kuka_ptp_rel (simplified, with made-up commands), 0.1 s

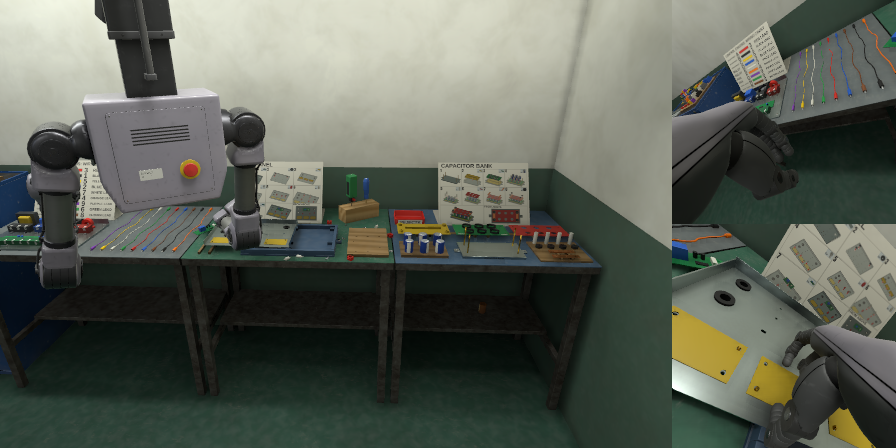R joints 3 -3 81 -29 -55 47, 498 -309 811, 3 0 -100, 80 -59 2, 31, tips 15 15 108, 24 78 111, 5 45 63, -12 43 56, -28 40 51. L joints 2 12 125 10 -89 7, 460 309 1007, 0 0 -100, -100 0 0, 18, tips 15 -30 124, 22 -63 125, 5 -63 125, -12 -64 121, -32 -65 110. Torso joints 552. Base. Camera -1131 73 1599, 82 -40 -40, -45 -89 -1

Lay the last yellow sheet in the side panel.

R: PTP_REL {A1 -0.01, A2 0.03, A3 1.12, A4 0.37, A5 -0.95, A6 -0.64}
R: GRIP(36.4)
L: PTP_REL {A1 0.07, A2 -0.14, A3 -0.05, A4 -0.09, A5 -0.01, A6 -0.07}
L: GRIP(18.4)
